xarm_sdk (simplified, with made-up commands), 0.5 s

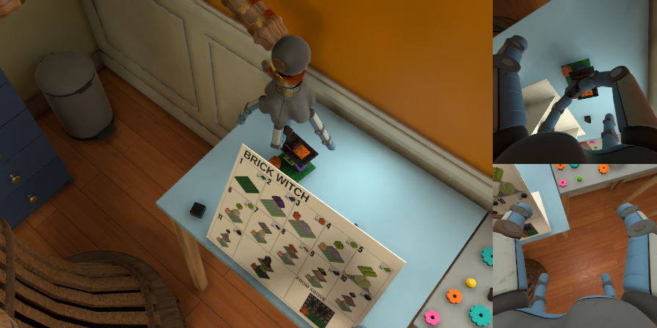R 646 -417 237, 49 9 -87, -36 -89 -29, 195, tips 0 -110 179, 109 0 179, 0 109 179, -109 0 179. L 695 215 135, -1 0 -100, 55 84 0, 25, tips 0 23 162, 116 0 176, 0 -22 162, -124 0 174. Base. Camera 460 -470 1198, 10 50 -86, 97 -22 -2
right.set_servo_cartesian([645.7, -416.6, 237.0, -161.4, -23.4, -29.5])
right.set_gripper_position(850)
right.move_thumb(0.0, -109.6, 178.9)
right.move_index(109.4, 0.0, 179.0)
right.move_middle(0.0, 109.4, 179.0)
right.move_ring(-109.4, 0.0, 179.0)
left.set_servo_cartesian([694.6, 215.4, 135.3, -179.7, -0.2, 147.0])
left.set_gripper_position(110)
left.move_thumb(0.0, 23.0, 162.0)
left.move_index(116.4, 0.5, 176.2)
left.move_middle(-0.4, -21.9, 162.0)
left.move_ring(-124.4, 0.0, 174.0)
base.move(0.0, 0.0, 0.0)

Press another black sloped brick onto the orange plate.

right.set_servo_cartesian([645.6, -416.8, 236.2, -161.3, -23.4, -29.5])
left.set_servo_cartesian([736.5, 178.8, 123.3, -180.3, -0.1, 118.8])
left.set_gripper_position(46)
left.move_thumb(0.0, 7.4, 150.9)
left.move_index(116.1, 0.5, 176.3)
left.move_middle(-0.4, 2.4, 143.0)
left.move_ring(-130.2, 0.0, 170.1)
